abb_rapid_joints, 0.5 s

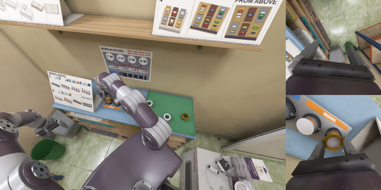R joints -2 65 13 51 0 52 15, 601 -168 73, 0 1 -100, 23 97 0, 57. L joints 5 47 12 80 0 42 -5, 536 229 129, 0 0 -100, 0 100 0, 94. Torso joints 748. Base. Head -42 53. Camera -2 -49 816, 45 -41 -80, -67 -74 0
T_ROB_R: MoveAbsJ [-2.1,64.6,13.3,50.6,0.4,51.5,15.2], vmax, fine, tool0;
T_ROB_R: g_MoveTo 57.4;
T_ROB_L: MoveAbsJ [4.8,47.0,11.7,79.6,-0.1,41.8,-4.8], vmax, fine, tool0;
T_ROB_L: g_MoveTo 94.0;
Set_torso [748.2];
Set_base [0.0,0.0,0.0];
Set_head [-42.3,52.8];

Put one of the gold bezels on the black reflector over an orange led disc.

T_ROB_R: MoveAbsJ [-2.2,64.9,13.4,50.4,0.0,51.4,83.5], vmax, fine, tool0;
T_ROB_R: g_MoveTo 50.6;
T_ROB_L: MoveAbsJ [4.8,47.0,11.7,79.5,-0.1,41.8,-4.7], vmax, fine, tool0;
Set_base [0.1,-0.1,0.0];
Set_head [-42.1,52.7];
